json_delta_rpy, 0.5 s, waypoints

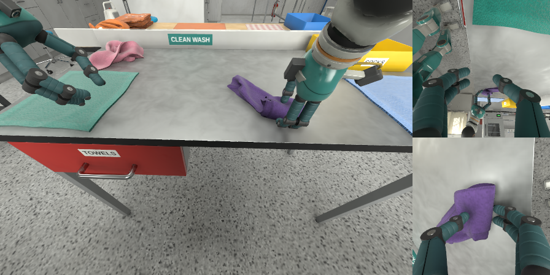R 424 -245 831, 36 -14 -92, -87 31 -39, 42, tips 0 -30 145, 12 29 146, -12 29 146. L 469 161 902, -12 -57 -82, 98 -21 0, 41, tips 0 29 146, 12 -28 147, -12 -28 147. Base. Head -10 48. Camera 186 -14 1036, 66 -12 -74, -17 -98 0

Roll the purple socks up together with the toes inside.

{"right": {"position": {"x": 0.1, "y": 0.0, "z": -1.4}, "grip": 0.25, "thumb": {"thumb_x": 0.0, "thumb_y": 6.5, "thumb_z": 0.0}, "index": {"index_x": 0.0, "index_y": -5.4, "index_z": 0.0}, "middle": {"middle_x": 0.0, "middle_y": -6.5, "middle_z": 0.0}}, "left": {"position": {"x": -0.1, "y": 0.2, "z": -0.2}, "thumb": {"thumb_x": 0.0, "thumb_y": -0.5, "thumb_z": 0.4}, "index": {"index_x": 0.0, "index_y": 0.2, "index_z": -0.1}, "middle": {"middle_x": 0.0, "middle_y": -0.6, "middle_z": -0.8}}}
